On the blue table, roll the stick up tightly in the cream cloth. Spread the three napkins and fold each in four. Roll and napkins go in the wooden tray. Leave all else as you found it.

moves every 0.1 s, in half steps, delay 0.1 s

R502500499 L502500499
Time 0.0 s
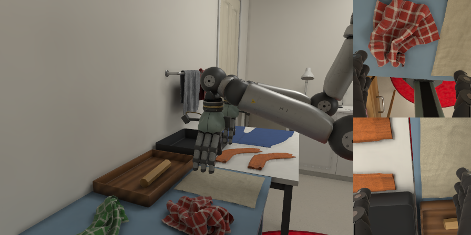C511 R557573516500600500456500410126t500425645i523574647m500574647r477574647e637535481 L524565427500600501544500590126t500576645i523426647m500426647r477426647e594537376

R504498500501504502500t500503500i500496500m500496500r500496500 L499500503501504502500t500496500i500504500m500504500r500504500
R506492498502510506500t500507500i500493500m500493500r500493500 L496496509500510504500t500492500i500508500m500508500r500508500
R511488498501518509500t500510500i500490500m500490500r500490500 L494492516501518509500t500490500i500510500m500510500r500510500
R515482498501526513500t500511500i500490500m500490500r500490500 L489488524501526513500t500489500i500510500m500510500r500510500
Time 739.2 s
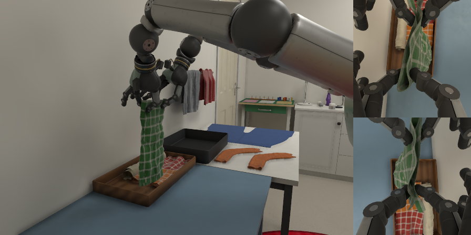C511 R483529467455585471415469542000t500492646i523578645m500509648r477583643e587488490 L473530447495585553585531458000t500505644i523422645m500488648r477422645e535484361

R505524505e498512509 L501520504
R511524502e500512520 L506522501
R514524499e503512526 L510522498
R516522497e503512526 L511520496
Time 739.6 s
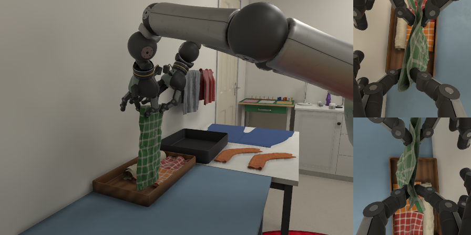C511 R483534468455585472415469542000t500492646i523578645m500509648r477583643e587490496 L473535447495585553585531458000t500505644i523422645m500488648r477422645e534486360

R515522495e502512520 L513520495
R515520493 L513518493
R513514495 L511514496
R510508498 L510508498
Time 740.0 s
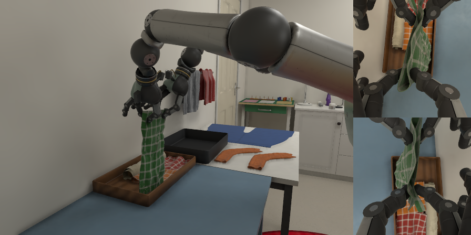C511 R485538466455585472415469542000t500492646i523578645m500509648r477583643e588493502 L475539446495585553585531458000t500505644i523422645m500488648r477422645e534488356

R508504500
hold
hold
hold
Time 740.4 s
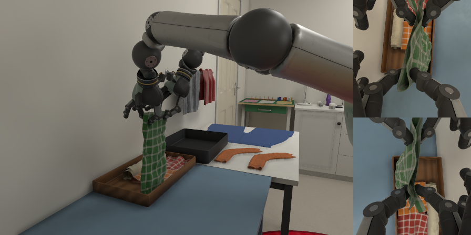C511 R486539466455585472415469542000t500492646i523578645m500509648r477583643e589493502 L476539446495585553585531458000t500505644i523422645m500488648r477422645e533489355

hold
hold
hold
hold
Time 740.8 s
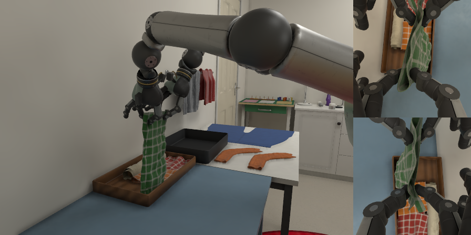C511 R486539466455585472415469542000t500492646i523578645m500509648r477583643e588493502 L476539446495585553585531458000t500505644i523422645m500488648r477422645e534489355

R504510499 L504510499
R502522500 L502520498
R498532500 L498530498
R492536502501500504500 L495536503500500502500
R487538505501500506500 L487540507501500504500
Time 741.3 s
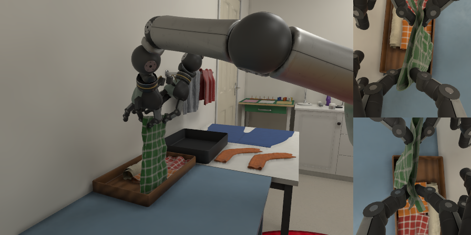C511 R485544466455585472415469542000t500492646i523578645m500509648r477583643e588497503 L475544445495585553585531458000t500505644i523422645m500488648r477422645e533492355

R484536510501500506500 L482534510503500505500
R480532512503500505500 L478532511504500507500
R478528511504500507500 L476528511504500509500
R476526513504500509500 L474528512504500509500
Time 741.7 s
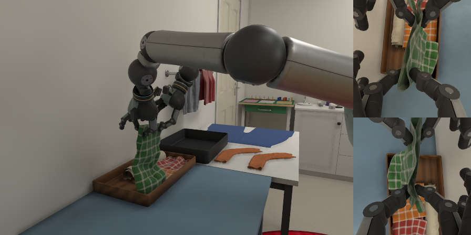C511 R480551468451583473416464541000t500492646i523578645m500509648r477583643e586501502 L469552448491583555584536458000t500505644i523422645m500488648r477422645e531496356

R475526516504500509500 L474524514504500509500
R475526516504500511500 L475526516504500509500
R474526514504500511500 L475526516504500511500
R476526513504500511500e496508491 L474526514507500513500
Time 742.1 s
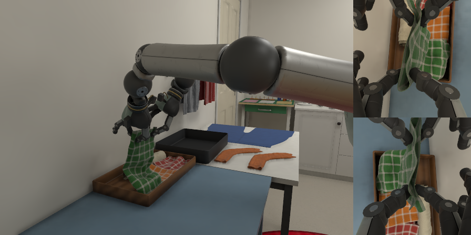C511 R473557471445580476419457540000t500492646i523578645m500509648r477583643e585505501 L463557451486581558581543459000t500505644i523422645m500488648r477422645e530501358

R476526511507502513500e496510493 L474524512507498513500
R475524516507502513500e496520493 L474526512507498513500
R476528513505500513500 L474526514507500513500
R477528515505500515500 L476530513507500513500
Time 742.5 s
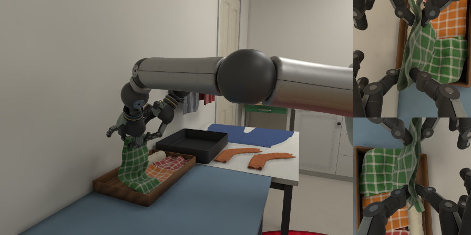C511 R466562474438576480423448538000t500492646i523578645m500509648r477583643e585509500 L456563454479576561576552462000t500505644i523422645m500488648r477422645e529506359

R479532515507500515500 L476530513505500515500
R482528512507500513500 L480526512505500515500
R487524507505500513500 L486524509507500513500
R491518508504500509500 L491518506506500509500
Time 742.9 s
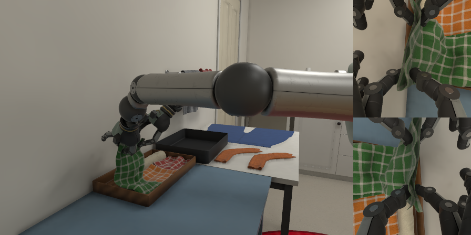C511 R460568477431570483429439535000t500492646i523578645m500509648r477583643e585515502 L450569457471571565571561464000t500505644i523422645m500488648r477422645e529511359

R497512505503500505500 L497512503503500505500
R500504502 L500504502
hold
hold
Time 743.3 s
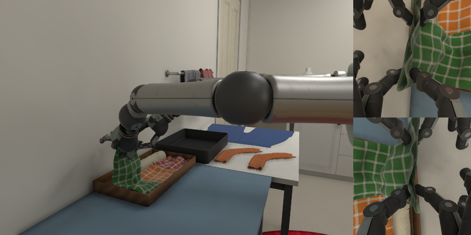C511 R459571478429568485431436534000t500492646i523578645m500509648r477583643e585516502 L449571457469568566568564466000t500505644i523422645m500488648r477422645e529513358

hold
hold
R503506503500500502500 L501506504500500502500
R501512506 L499512506
R502518508501500504500 L500518508501500504500e496506511
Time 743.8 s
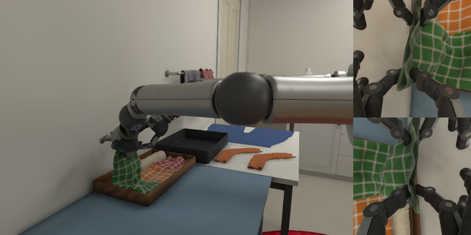C511 R459572478428568485432435534000t500492646i523578645m500509648r477583643e585517502 L449572458469568566568565466000t500505644i523422645m500488648r477422645e528514359

R504524507503500505500 L502522508503500505500e499510506
R508526507 L505526505503500505500
R511524502501500504500 L510526500
R516526497501500504500 L516526497500500502500
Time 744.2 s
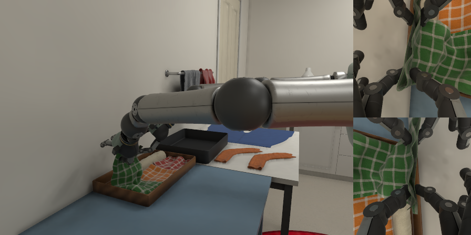C511 R459577479426566486434433533000t500492646i523578645m500509648r477583643e586521505 L449578459467566567566567467000t500505644i523422645m500488648r477422645e529517358

R518524496 L518522496
R520522496 L519524494
R521520492 L519520494
R521516493500500498500 L521518492
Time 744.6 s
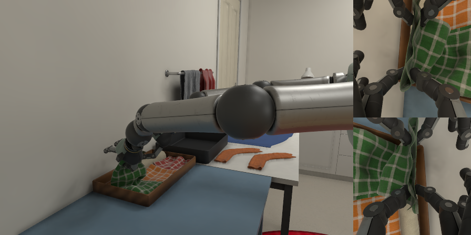C511 R463582478426565486434432533000t500492646i523578645m500509648r477583643e588524509 L452583458466566568566568467000t500505644i523422645m500488648r477422645e529519354

R521514492 L521514492500500498500
R517512494 L517512492
R514508497498500500500 L513506495
hold
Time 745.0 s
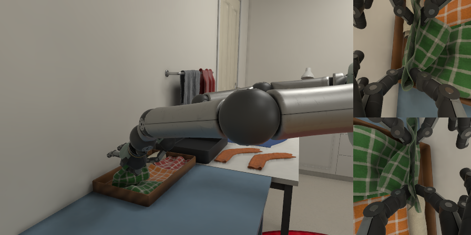C511 R466585476426566486434433533000t500492646i523578645m500509648r477583643e590526512 L455585456467566567566567467000t500505644i523422645m500488648r477422645e530520351

L504500501
hold
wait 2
R500494502 L498494502
R497488503 L495490505
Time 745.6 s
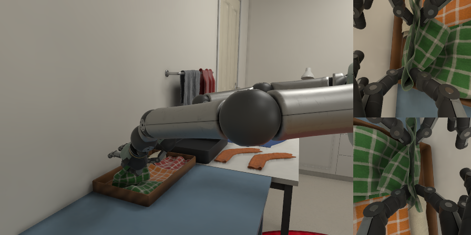C511 R466585476426566486434433533000t500492646i523578645m500509648r477583643e590526512 L456585456467566567566567467000t500505644i523422645m500488648r477422645e530520352

R491480506 L491482508
R490476508e488480480 L490478508
R488474509e485476477 L487476507
R488474509500500498500 L487476507e495480526
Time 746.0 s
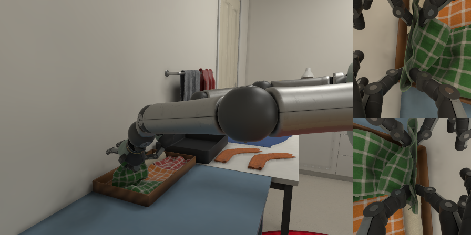C511 R463580478426566485434433533000t500492646i523578645m500509648r477583643e588522509 L453581457467566567566567467000t500505644i523422645m500488648r477422645e529519354

R488474509 L488474509498500498500e494478532
R488472511500500498500 L488472511497500497500
R491476508499500496500 L490476508
R489470506497500497500 L488470509497498497500
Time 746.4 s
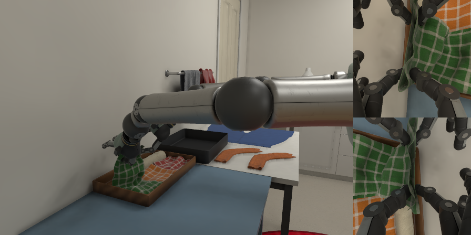C511 R459574479428567485432434533000t500492646i523578645m500509648r477583643e586518503 L449575459468567567568565466000t500505644i523422645m500488648r477422645e528514360

R493474504497500497500 L493474504
R499478504 L497476503500500498500
R503482503500500498500 L500484502
R504490501 L503490503
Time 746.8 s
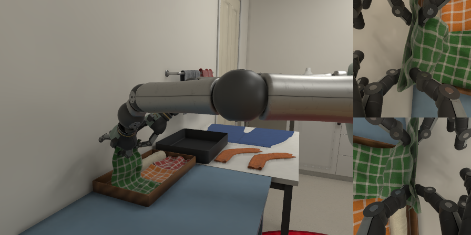C511 R457569480429569484431436534000t500492646i523578645m500509648r477583643e584514498 L447570460469569566569564466000t500505644i523422645m500488648r477422645e528512363

R504496501 L502494502
hold
hold
hold
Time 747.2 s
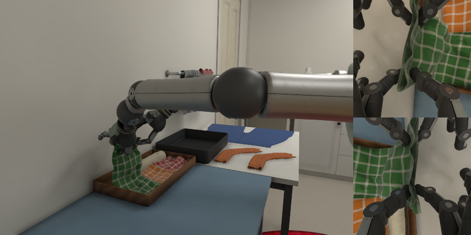C511 R457568480430569484430437534000t500492646i523578645m500509648r477583643e584514497 L447569460469569566569564466000t500505644i523422645m500488648r477422645e528511363

hold
hold
R508500500
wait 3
R512502498 L510502498498500498500
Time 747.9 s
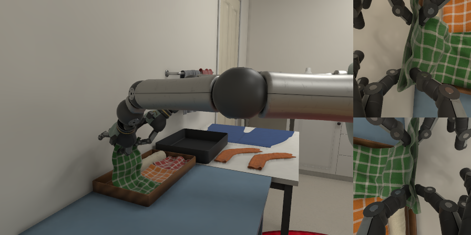C511 R457568480430569484430437534000t500492646i523578645m500509648r477583643e584514498 L447569460469569566569564466000t500505644i523422645m500488648r477422645e528511363

R519504494 L517502494
R527508492500500498500 L525504491
R532508489 L528506488500500498500
R532510487498500498500 L530508486
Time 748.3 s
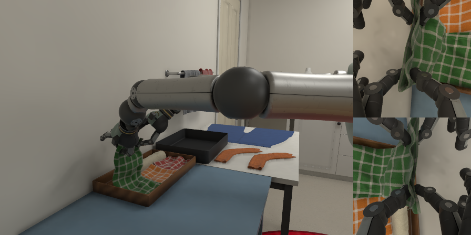C511 R461569479430570484430438534000t500492646i523578645m500509648r477583643e586515505 L450570458470570565570563465000t500505644i523422645m500488648r477422645e529511359

R530512488497500497500 L530510488499500496500
R530514488497500495500 L530512489497500495500
R530516488497500495500 L528514488497500495500e502492489
R529518490497500495500 L526518488497502495500e501498494
